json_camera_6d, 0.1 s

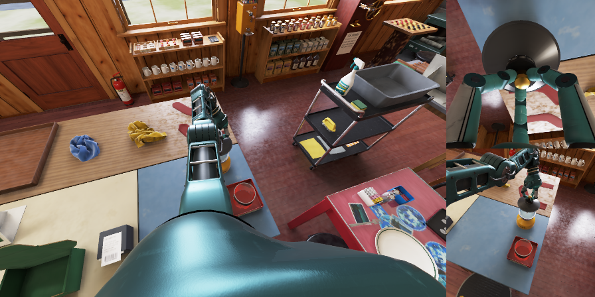R -26 -57 821, 0 58 81, -91 -34 24, 17, tips 0 -15 150, 16 9 151, -14 8 151. Camera 1710, 0 -58 -81
{"arm": {"position": [-0.026, -0.057, 0.821], "rotation": [-0.418, 0.739, -0.529, -0.909, -0.340, 0.242], "gripper": 0.017, "thumb": [0.000, -0.015, 0.150], "index": [0.016, 0.009, 0.151], "middle": [-0.014, 0.008, 0.151]}}

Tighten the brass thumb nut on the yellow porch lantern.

{"arm": {"position": [-0.027, -0.057, 0.822], "rotation": [-0.426, 0.736, -0.527, -0.905, -0.346, 0.248], "gripper": 0.015, "thumb": [0.000, 0.008, 0.137], "index": [-0.015, -0.009, 0.129], "middle": [0.016, -0.008, 0.129]}}
